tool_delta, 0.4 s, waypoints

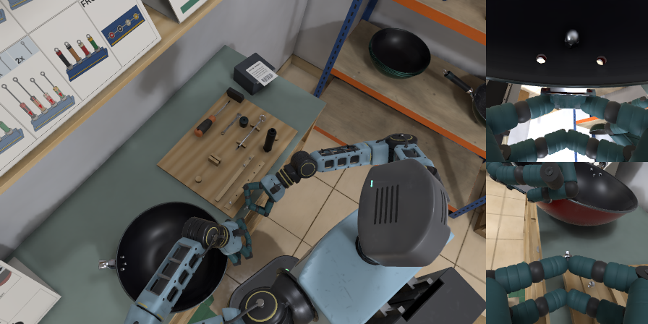R 99 1021 375, -75 44 -48, -64 -32 70, 0, tips 19 -7 110, 19 8 110, -19 6 110, -19 -7 112. L 96 1002 263, 56 82 13, -22 0 97, 20, tips 19 18 109, 19 -18 108, -19 -5 107, -19 5 107. Base. Camera 1090, 8 88 46, 100 -9 0

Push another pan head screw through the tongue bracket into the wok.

R521478508467552514500t500504498i500494496m500498498r500502499 L500500500500500500485t500490494i500516488m500512489r500488490 B500500500
